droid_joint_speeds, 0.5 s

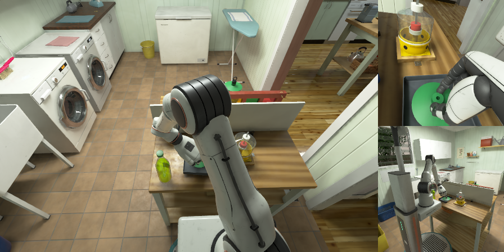R joints -29 38 108 -54 80 161, 510 82 47, 26 -20 -94, -60 -80 0, 10, tips 21 44 176, 22 88 178, 9 62 95, -14 58 84, -30 58 76. Torso joints 526. Base. Camera 21 155 827, 67 -3 -74, -4 -100 0

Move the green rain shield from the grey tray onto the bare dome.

[0.00, -0.39, 0.01, -0.10, 0.41, -0.35, 1.00, 0.000, 0.000, 0.000, 0.000, 0.000, 0.000, 0.000, 0.000, 0.000, 0.000, 0.000, 0.000, 0.000, 0.000, 0.000, 0.000, 0.000, 0.000, 0.000]
